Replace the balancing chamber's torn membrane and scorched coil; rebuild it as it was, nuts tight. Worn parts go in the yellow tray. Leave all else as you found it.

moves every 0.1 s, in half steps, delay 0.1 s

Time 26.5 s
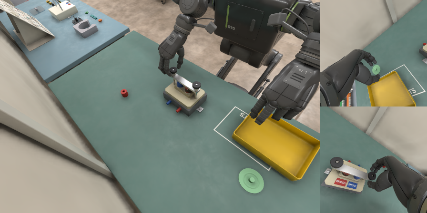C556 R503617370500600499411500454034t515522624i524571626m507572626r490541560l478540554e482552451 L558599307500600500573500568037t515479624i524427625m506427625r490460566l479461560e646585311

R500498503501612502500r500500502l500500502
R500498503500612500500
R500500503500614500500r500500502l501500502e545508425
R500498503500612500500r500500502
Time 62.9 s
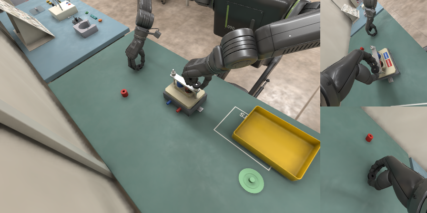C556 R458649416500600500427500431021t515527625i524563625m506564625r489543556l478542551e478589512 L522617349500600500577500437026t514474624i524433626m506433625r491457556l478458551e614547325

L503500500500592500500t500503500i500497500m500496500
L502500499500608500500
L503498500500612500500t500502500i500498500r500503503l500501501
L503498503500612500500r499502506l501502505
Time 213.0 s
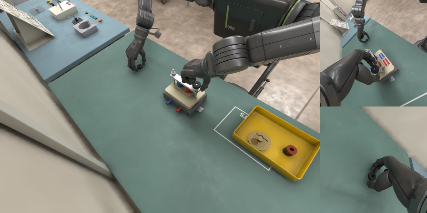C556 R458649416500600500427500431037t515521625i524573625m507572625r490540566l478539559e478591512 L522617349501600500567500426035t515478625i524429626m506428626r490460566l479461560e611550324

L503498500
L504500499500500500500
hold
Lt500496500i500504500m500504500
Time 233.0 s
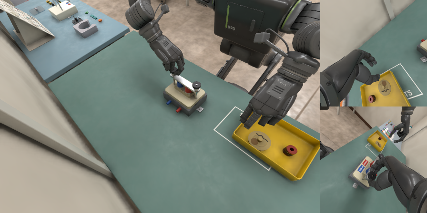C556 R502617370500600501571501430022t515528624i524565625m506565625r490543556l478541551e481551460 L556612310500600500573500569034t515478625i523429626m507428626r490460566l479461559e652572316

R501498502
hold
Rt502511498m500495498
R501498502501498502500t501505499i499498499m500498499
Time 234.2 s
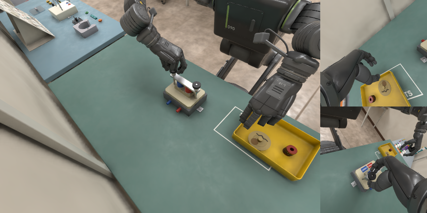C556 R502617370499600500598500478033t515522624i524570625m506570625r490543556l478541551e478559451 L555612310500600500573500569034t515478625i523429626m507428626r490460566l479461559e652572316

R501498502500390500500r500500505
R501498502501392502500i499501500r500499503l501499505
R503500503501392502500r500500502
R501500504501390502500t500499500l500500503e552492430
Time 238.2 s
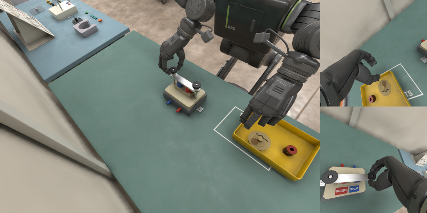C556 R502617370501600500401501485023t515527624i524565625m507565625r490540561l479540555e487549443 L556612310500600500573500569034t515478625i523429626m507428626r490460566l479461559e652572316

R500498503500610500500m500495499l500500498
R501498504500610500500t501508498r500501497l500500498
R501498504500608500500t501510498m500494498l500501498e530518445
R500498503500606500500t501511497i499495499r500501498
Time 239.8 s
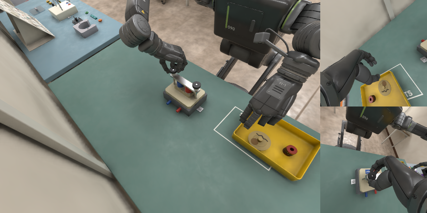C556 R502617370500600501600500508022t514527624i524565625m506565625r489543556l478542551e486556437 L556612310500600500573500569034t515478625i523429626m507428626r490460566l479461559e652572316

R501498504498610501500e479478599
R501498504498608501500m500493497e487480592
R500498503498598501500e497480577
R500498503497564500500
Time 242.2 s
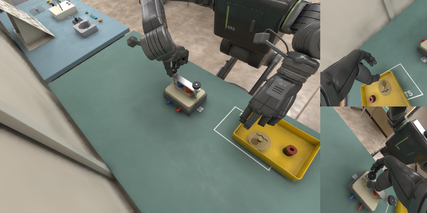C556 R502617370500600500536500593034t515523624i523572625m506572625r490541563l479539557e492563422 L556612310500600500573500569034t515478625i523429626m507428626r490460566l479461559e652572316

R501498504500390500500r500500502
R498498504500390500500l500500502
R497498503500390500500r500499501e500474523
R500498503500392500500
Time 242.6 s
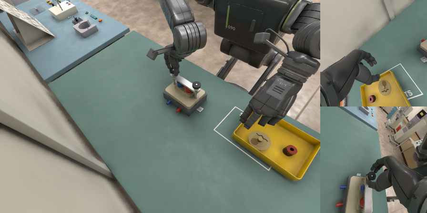C556 R502617370500600500457500590034t515523624i523572625m506572625r490541565l478539559e498554421 L556612310500600500573500569034t515478625i523429626m507428626r490460566l479461559e652572316

R501496502500394500500
R501498502500392500500e476480550
R500498503500390500500
R500498503500392500500
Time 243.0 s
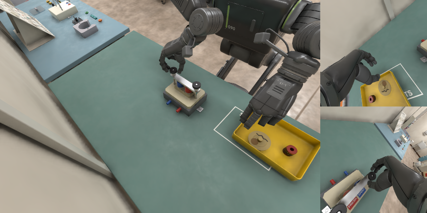C556 R502617370500600500405500532034t515523624i523572625m506572625r490540566l478539560e495549429 L556612310500600500573500569034t515478625i523429626m507428626r490460566l479461559e652572316

R500498503499394498500
R500498503499394498500e448516585
R501498504500392500500
R501498504500390500500
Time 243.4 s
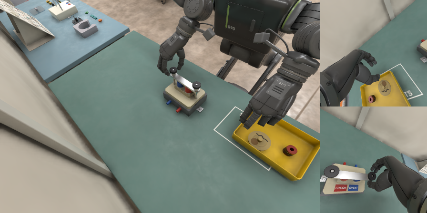C556 R502617370501600500411501455034t515523624i523572625m506572625r490540566l478539560e485551445 L556612310500600500573500569034t515478625i523429626m507428626r490460566l479461559e652572316

R500498503500392500500e450552584
R498498501499398498500
R500498503497432500500
R497500503497472500500
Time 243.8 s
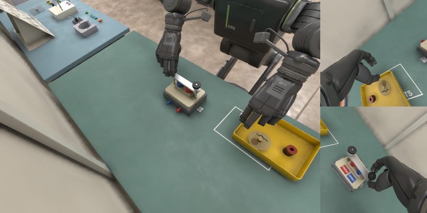C556 R502617370500600500466500406034t515523624i523572625m506572625r490540566l478539560e475560462 L556611310500600500573500569034t515478625i523429626m507428626r490460566l479461559e652572316

R501498502
hold
hold
hold
R498498501502500499500t500504500i500496500m500496500
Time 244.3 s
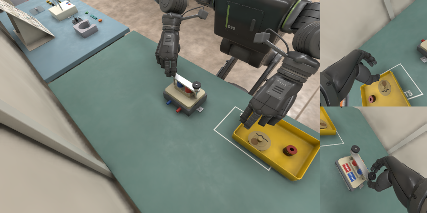C556 R502617370500600500471500404034t515523624i523572625m506572625r490540566l478539560e474563465 L556612310500600500573500569034t515478625i523429626m507428626r490460566l479461559e652572316

Rt500505500
Ri500496500m500496500
Rt500499500i500496500m500496500
Ri500496500m500496500
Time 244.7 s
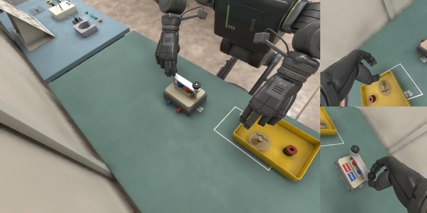C556 R502617370500600500471501404026t515526624i523567625m506567625r490540566l478539560e474563465 L556612310500600500573500569034t515478625i523429626m507428626r490460566l479461559e652572316

R500498503500502500500i500496500m500495500
R501498504500512500500t501504499i500499499m500499499
R501498504500530500500t501510498i500498499m500498498r500501498l501500498
R503500503500564500500t501514497i499495499m500496498r500500497e524460460
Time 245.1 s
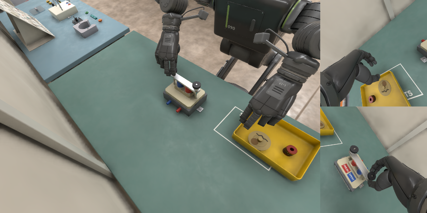C556 R502617370501600501461501408024t515526624i524566625m506566625r490540565l478539559e474562463 L556612310500600500573500569034t515478625i523429626m507428626r490460566l479461559e652572316

R503498503500592500500m500495498l501501497
R501498502501606502500i499494498m500494498r500500497
R500498500501608502500i499493498r500500497l501500497e555456409
R498498501500610500500r500500497l500500498
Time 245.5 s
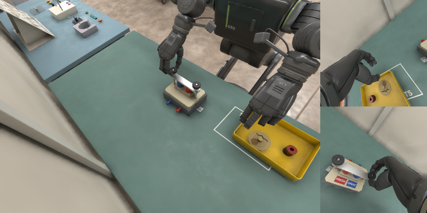C556 R502617370501600501414501448022t514528624i524565625m507566625r490540562l479540556e481554452 L556612310500600500573500569034t515478625i523429626m507428626r490460566l479461559e652572316

R500498503498610501500t503511497r500500497l500500498
R500498503500610500500r500501497l500500498e553490419
R500498503500608500500
R500498503500608500500r500501498l500501498
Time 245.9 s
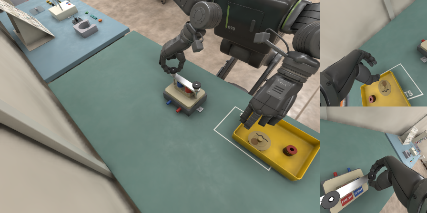C556 R502617370501600500403501525022t514527624i524565625m507565625r490541559l479540553e492549434 L556611310500600500573500569034t515478625i523429626m507428626r490460566l479461559e652572316

R500500503500610500500
R500498503500610500500
R500498503500608500500r500501499l500501499e514524463
R500498503500608500500
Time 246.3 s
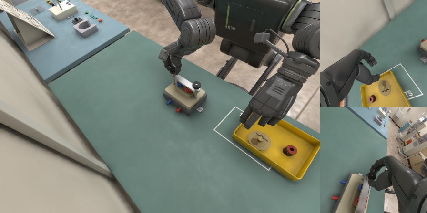C556 R502617370500600500460500592022t515528624i524565625m507565625r490541557l478541552e498554421 L556612310500600500573500569034t515478625i523429626m507428626r490460566l479461559e652572316

R500498503500608500500
R500500503500608500500r499501499e487520497
R500498503500606500500
R501498504500606500500
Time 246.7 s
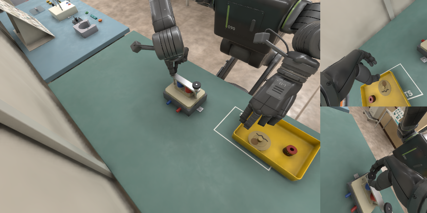C556 R502617370500600500538500592022t515528624i524565625m507565625r490542556l478542551e496558420 L556612310500600500573500569034t515478625i523429626m507428626r490460566l479461559e652572316

R501500504498608501500
R501498504498610501500e449504561
R501498504499610498500
R501498504499608498500
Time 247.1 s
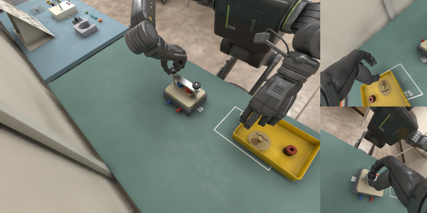C556 R502617370499600500589501546022t515527624i524565625m507565625r489543556l478542551e489558429 L556612310500600500573500569034t515478625i523429626m507428626r490460566l479461559e652572316

R501498504500610500500
R501498504500608500500e477474593
R501498504498608501500e480480596
R501500504498608501500e491476592
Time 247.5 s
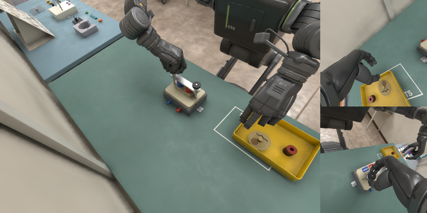C556 R502617370500600501595500468022t514527624i524565625m507565625r489543556l478542551e482554447 L556612310500600500573500569034t515478625i523429626m507428626r490460566l479461559e652572316

R501498504498602501500e509464575
R501498504497564500500
hold
hold
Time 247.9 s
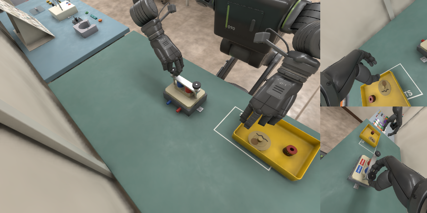C556 R502617370501600500561500421022t514527624i524565625m507565625r489543556l478542551e483548462 L556611310500600500573500569034t515478625i523429626m507428626r490460566l479461559e652572316

hold
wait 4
R503498503
hold
hold
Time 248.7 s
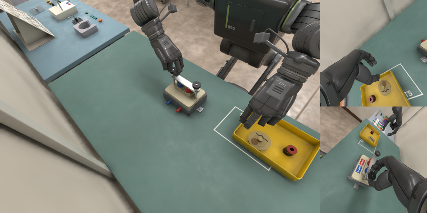C556 R502617370500600500562500421022t514527624i524565625m507565625r489543556l478542551e483548462 L556612310500600500573500569034t515478625i523429626m507428626r490460566l479461559e652572316

Rt502506499i499497499m500498499
R503498503500498500500t500499500i500499500m500499500e493510501
R501498504500488500500i500501500m500501500e482526497
R501500504500470500500t500499500i500502500m500502500
R500500503500438500500t500499500i500503500m500502500
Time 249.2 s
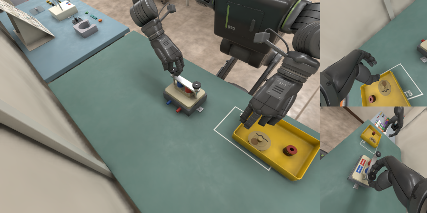C556 R502617370500600500567500425025t514526624i524566625m506567625r489543556l478542551e481550462 L556611310500600500573500569034t515478625i523429626m507428626r490460566l479461559e652572316

R500498503500408500500t500497500i500503500m500503500
R500498500500394500500
R500498500500392500500i500503500m500502500r500499501l500499501
R501498502500390500500t501499500r501497503l500500503e527524399
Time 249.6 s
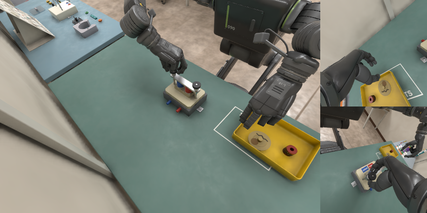C556 R502617370500600500598500482031t514523624i524569625m506570625r489543556l478542551e477561450 L555612310500600500573500569034t515478625i523429626m507428626r490460566l479461559e652572316

R503498503500392500500m500501500r500498506l500499504
R503498503501390502500r500499505l501497504
R500500503501390502500m500501500l501498504e547508421
R498498501501392502500r500500502l501499504
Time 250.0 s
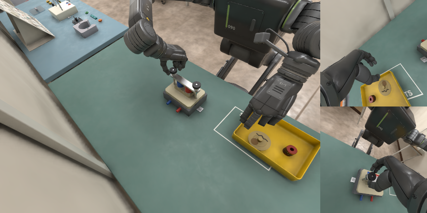C556 R503617371500600500581500559033t515523624i524571625m507571625r490540562l478539556e484565431 L556612310500600500573500569034t515478625i523429626m507428626r490460566l479461559e652572316

R500496503500392503500r500500502e559464452
R503498503498390501500r500500502e566442465
R501496504500390503500r500500502e553448480
R500498503501390502500r500500502
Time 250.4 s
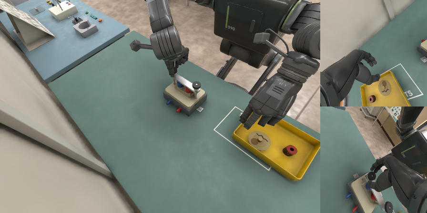C556 R503617370500600499505501600033t515523624i524571625m507571625r490540564l479539559e497557420 L556611310500600500573500569034t515478625i523429626m507428626r490460566l479461559e652572316

R498498501500390500500
R498498501500390500500e500474523
R500498503500392500500
R501496504500390500500
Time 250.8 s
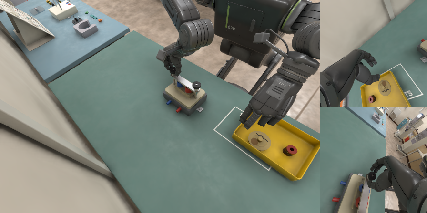C556 R502618370500600500438500579033t515523624i524571625m507571625r490540566l479539559e498553422 L556612310500600500573500569034t515478625i523429626m507428626r490460566l479461559e652572316

R501498504500394500500e475480551
R500498503500392500500
R501498502500390500500
R500498503500392500500
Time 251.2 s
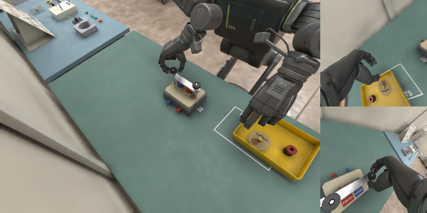C556 R502617370500600500401500510033t515523624i524571625m507571625r490540566l479539559e492549433 L556612310500600500573500569034t515478625i523429626m507428626r490460566l479461559e652572316

R500498503500394500500e450516584
R500498503500394500500
R500496503500394500500
R500498503499392498500
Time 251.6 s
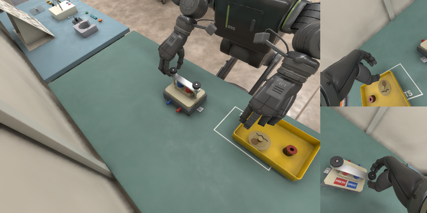C556 R503617370500600501423500437033t515523624i524571625m507571625r490540566l479539559e482553450 L556612310500600500573500569034t515478625i523429626m507428626r490460566l479461559e652572316

R498500504499398498500e462554571
R498498504499436498500
R498498501499476498500
hold
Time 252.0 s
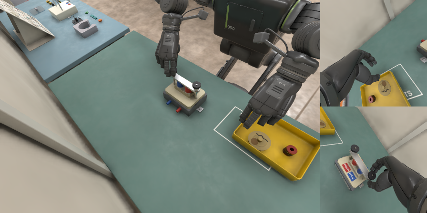C556 R502617371500600500471500404033t515523624i524571625m507571625r490540566l479539559e474562465 L555612310500600500573500569034t515478625i523429626m507428626r490460566l479461559e652572316

hold
Rt500501500i500498500m500498500
R500498503500500500500t500504500i500495500m500495500
hold
Rt500504500i500495500m500495500
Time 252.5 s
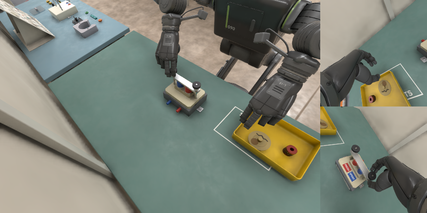C556 R502617370500600500471500404030t515524624i524569625m507569625r490540566l479539559e474563465 L556612310500600500573500569034t515478625i523429626m507428626r490460566l479461559e652572316

Rt500503500i500495500m499500500
R503498503500502500500t500499500i500499500m500499500
R501498504500514500500t501505499i499498499m500497499
R500498503500532500500t501510497i499495498m500494498r500500497l501500498
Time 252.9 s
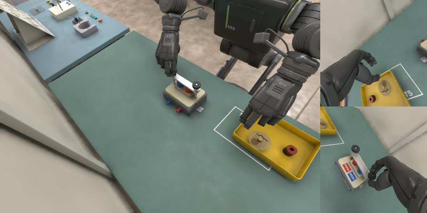C556 R502617370500600500470500405025t515526624i524566626m506567625r490540566l479539559e474563465 L556612310500600500573500569034t515478625i523429626m507428626r490460566l479461559e652572316

R500498503500562500500t501510498
R501498502500588500500i499494499m500494498r500500497l501500497
R501498502501602502500t501509498r500500497e547446418
R500498503501602502500l501500497
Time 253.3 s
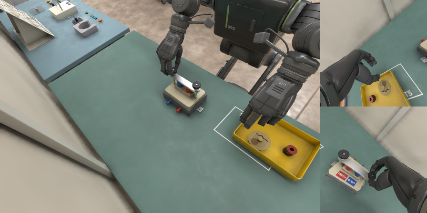C556 R502617370501600500428501431023t514528624i524565625m506566625r490540563l479539557e478557457 L556612310500600500573500569034t515478625i523429626m507428626r490460566l479461559e652572316

R500498503500604500500t502511497i499493498m499494498r500500497
R500498503500604500500r500501497l500500498e553478416
R501498504500604500500t502512497l500500498
R501498504500606500500m500494498r500501498l500501498
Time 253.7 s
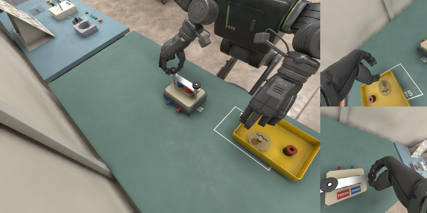C556 R502617370501600500400501500022t515528624i524565625m506565625r490540559l479539554e488550439 L556612310500600500573500569034t515478625i523429626m507428626r490460566l479461559e652572316

R501498504500602500500r500501498
R501498504501602502500t502513497i498493498l500501499e543502445
R501498504500604500500m500494498r500501499l500501499e544498452
R501498504500604500500t501514496i498493498m500494498
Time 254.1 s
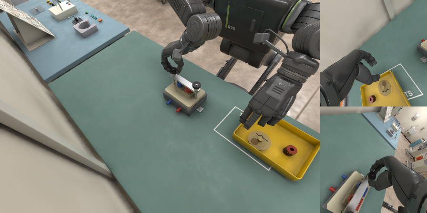C556 R502618370500600500428500569022t515528624i524565625m506565625r490541557l479540552e497550426 L556612310500600500573500569034t515478625i523429626m507428626r490460566l479461559e652572316

R501498504500604500500r499501499l500501499
R501498504500604500500e498528478
R501498504499602498500
R501498504499602498500
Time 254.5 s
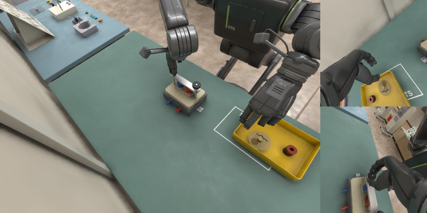C556 R502618370500600500505500600022t514528624i524565625m506565625r490542556l478541551e499555419 L556612310500600500573500569034t515478625i523429626m507428626r490460566l479461559e652572316

R501498504500604500500
R502498506500606500500
R501498504500604500500e450518546
R501498504499604498500
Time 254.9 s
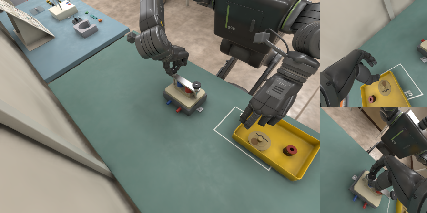C556 R502618370499600500566500575022t513527624i524564625m506565625r490542556l478541551e495557423 L556612310500600500573500569034t515478625i523429626m507428626r490460566l479461559e652572316

R503498503497604500500
R503498503498604501500
R503498503500604500500t505515496r500501499
R501498502499604498500e470484591
